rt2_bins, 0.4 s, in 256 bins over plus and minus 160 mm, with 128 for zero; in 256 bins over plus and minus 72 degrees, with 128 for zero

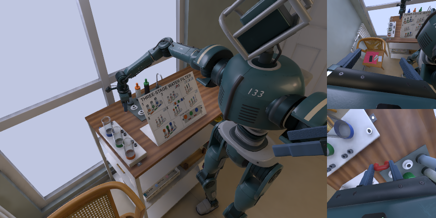R 377 -590 129, 8 -4 -100, -18 -98 2, 42. L 261 248 564, 42 -68 -60, -90 -22 -38, 110. Base. Camera 602 356 882, -36 -68 -64, -87 50 -4

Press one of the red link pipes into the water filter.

0 171 185 115 129 127 156 180 128 128 128 128 128 128 0 128 128 128
